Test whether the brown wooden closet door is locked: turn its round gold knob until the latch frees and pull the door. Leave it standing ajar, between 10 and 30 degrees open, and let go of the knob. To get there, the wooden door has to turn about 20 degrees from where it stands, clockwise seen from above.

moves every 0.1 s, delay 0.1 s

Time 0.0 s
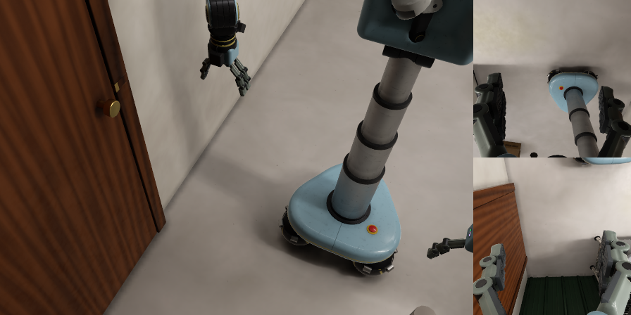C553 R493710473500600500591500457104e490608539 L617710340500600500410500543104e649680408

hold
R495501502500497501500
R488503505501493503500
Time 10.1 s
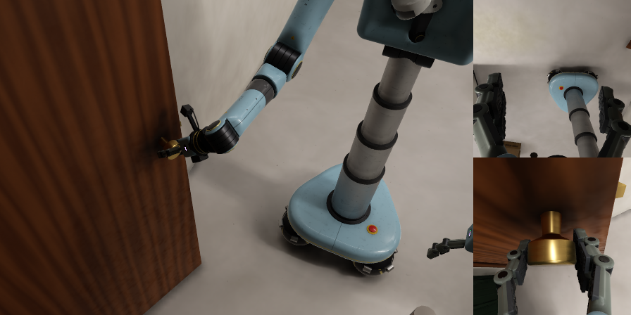C553 R454744441432566532566535567055e535704491 L617710340500600500410500543104e649680408

L500499500
hold
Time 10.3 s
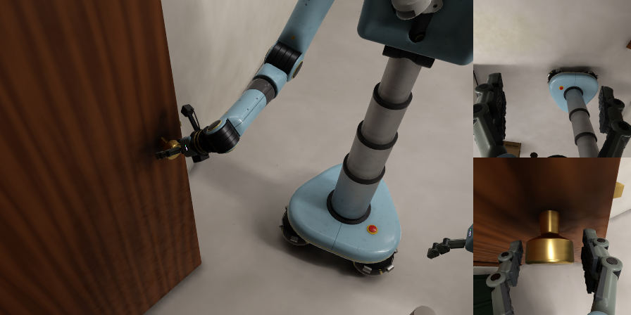C553 R454744441432566532566535567074e535704491 L617710340500600500410500543104e649680408

hold
R506493498500501500530
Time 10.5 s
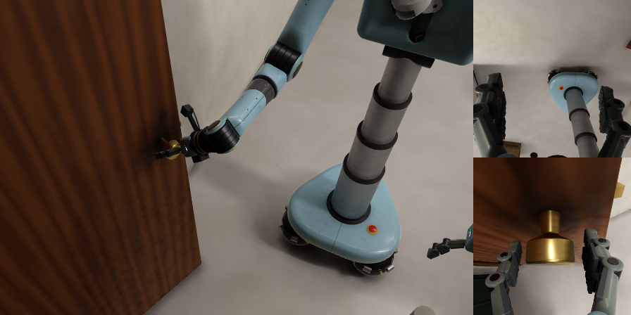C553 R454744441432566532566535567074e535704491 L617710340500600500410500543104e649680408

R517483492
R528472486500500500500
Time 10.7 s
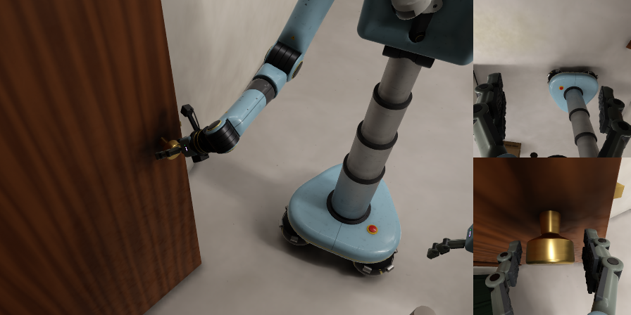C553 R455743441432566533566534567076e535704491 L617710340500600500410500543104e649680408

R535465483
R536464483
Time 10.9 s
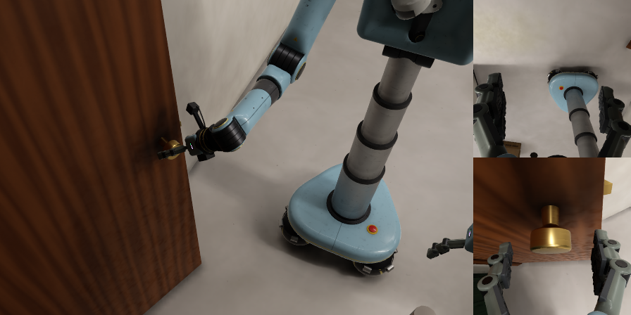C553 R460738438433566532566535567098e538705489 L617710340500600500410500543104e649680408

R534466484
R525475488
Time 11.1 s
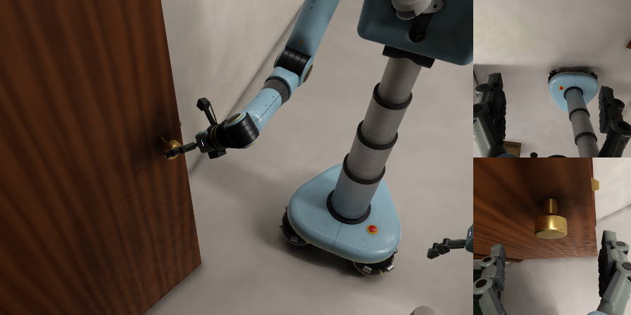C553 R468730435432566532566535567104e543705486 L617710340500600500410500543104e649680408

R512487494
hold
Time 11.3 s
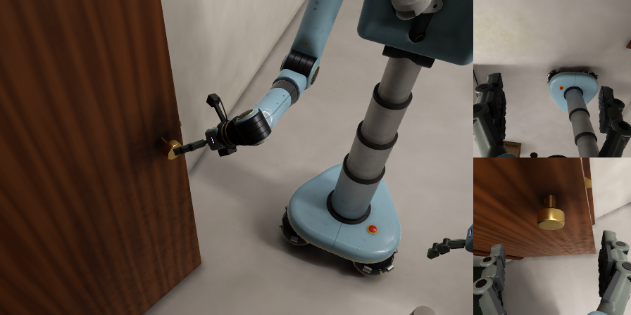C553 R473724432432566532566535567104e547705484 L617710340500600500410500543104e649680408

hold
hold
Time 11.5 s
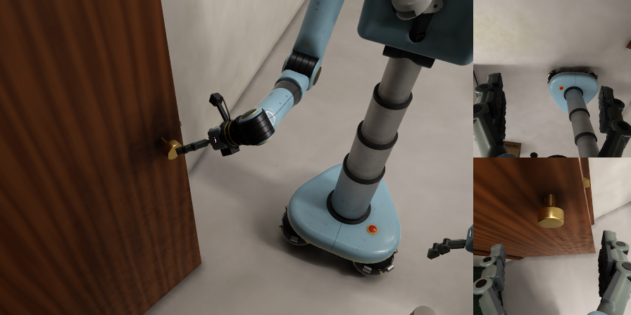C553 R474724432433566532566534567104e547705483 L617710340500600500410500543104e649680408

hold
hold
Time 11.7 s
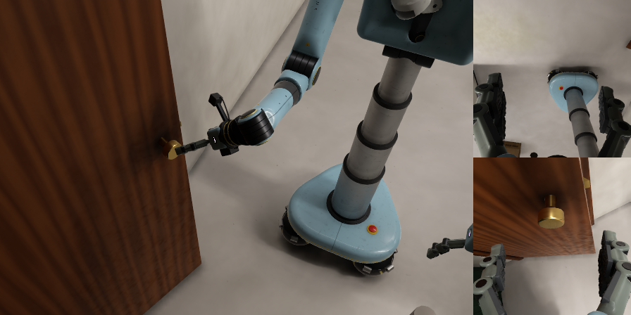C553 R474724432433566533566534567104e547705483 L617710340500600500410500543104e649680408

R500498500
hold
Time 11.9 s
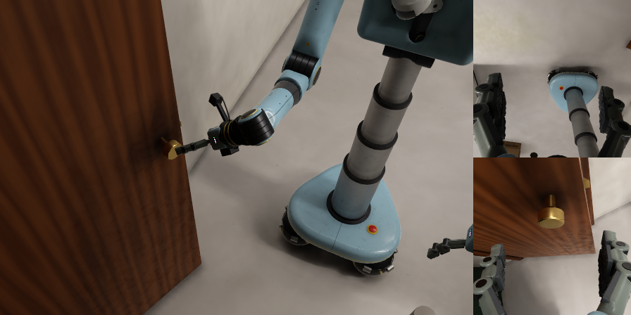C553 R474724432432566533566534567104e547705483 L617710340500600500410500543104e649680408

R500499500
hold
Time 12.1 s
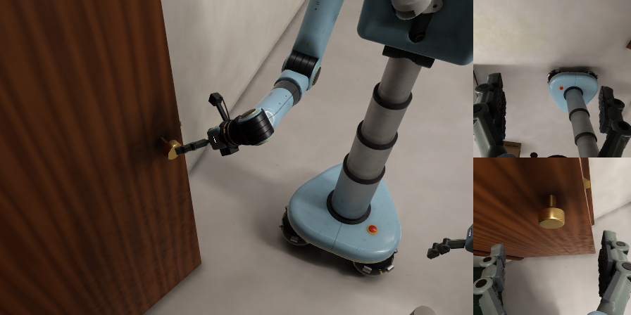C553 R474723432432566533566534567104e547705483 L617710340500600500410500543104e649680408

hold
hold
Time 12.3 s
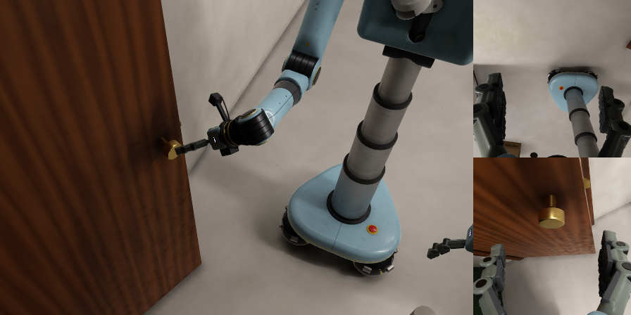C553 R474723432432566533566534567104e547705483 L617710340500600500410500543104e649680408

hold
hold
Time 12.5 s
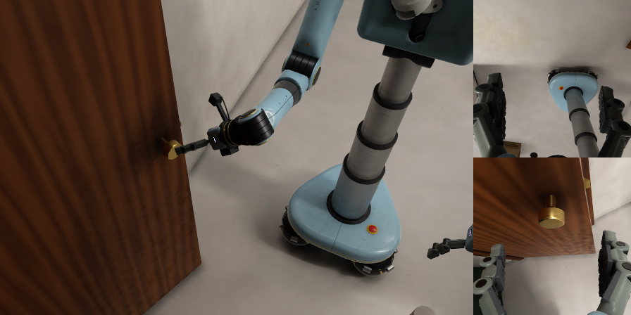C553 R474723432432566533566534567104e547705483 L617710340500600500410500543104e649680408

hold
hold
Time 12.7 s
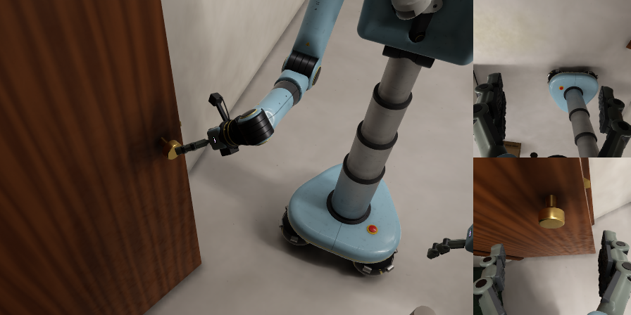C553 R474723432432566533566534567104e547705483 L617710340500600500410500543104e649680408

hold
hold
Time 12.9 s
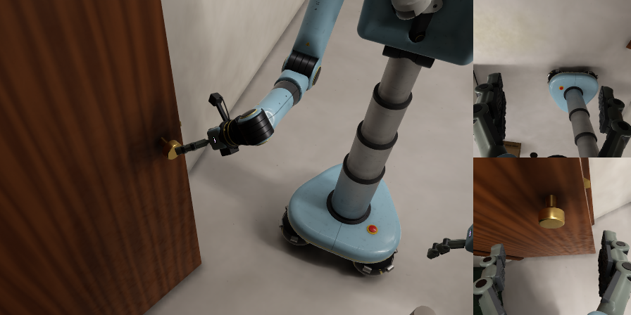C553 R474723432432566533566534567104e547705483 L617710340500600500410500543104e649680408

done
